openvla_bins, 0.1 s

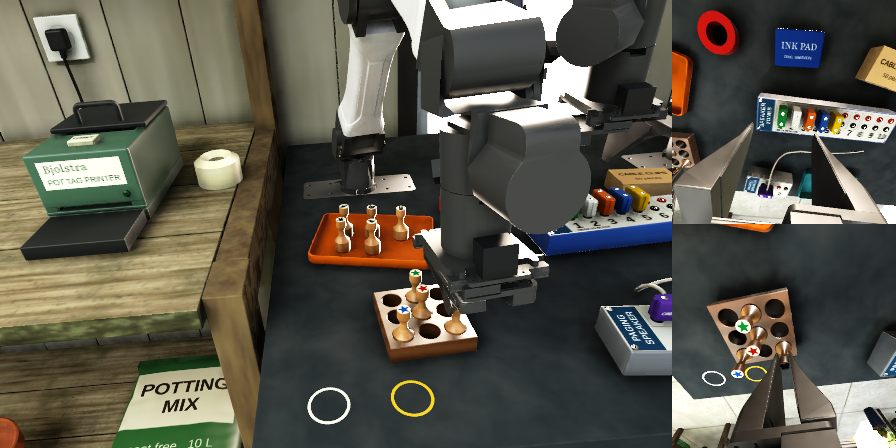R 123 81 470, 11 90 41, 99 -15 8, 13. L 313 -89 593, 9 85 53, 100 -10 -2, 75. Camera 369, -7 -86 -51

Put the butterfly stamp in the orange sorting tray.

128 127 128 128 128 128 9 128 128 128 128 128 128 255
